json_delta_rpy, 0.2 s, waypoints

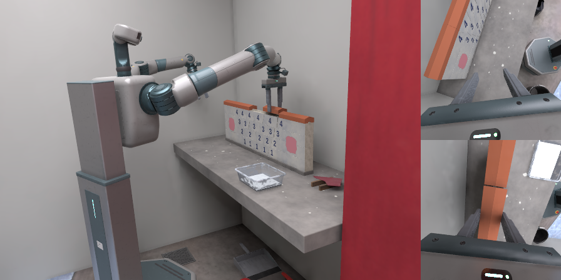R 751 -341 294, 0 -1 -100, -91 42 -1, 56. L 776 209 340, 0 -41 -91, -100 1 0, 70. Base. Camera -785 -1245 592, 72 65 -25, 66 -75 -6

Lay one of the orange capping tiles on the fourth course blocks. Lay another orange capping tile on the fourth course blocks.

{"right": {"position": {"x": -0.6, "y": -1.3, "z": -15.7}, "rotation": {"roll": 0.0, "pitch": -0.1, "yaw": 0.0}, "grip": 0.36}, "left": {"position": {"x": -0.4, "y": 0.0, "z": 0.2}}, "base": {"forward": 0.0, "left": -0.1, "turn_left": 0.0}}
